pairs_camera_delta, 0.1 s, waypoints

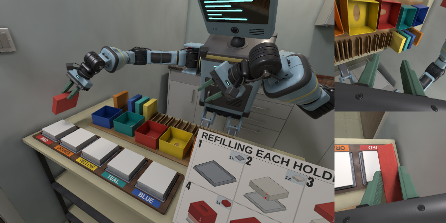R -483 -83 764, -68 73 8, -73 -68 7, 28. L 137 -65 572, -55 32 77, -58 -81 -8, 38. Base. Camera 1339, 5 -87 -49

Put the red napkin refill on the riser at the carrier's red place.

R: position x=-45 y=+35 z=-20 rotation rx=+1.3 ry=-1.5 rz=+2.7 grip=-3 | L: position x=+0 y=-2 z=+0 rotation rx=-0.1 ry=-0.1 rz=+0.0 | base forward=+0 left=+1 turn_left=+0.0
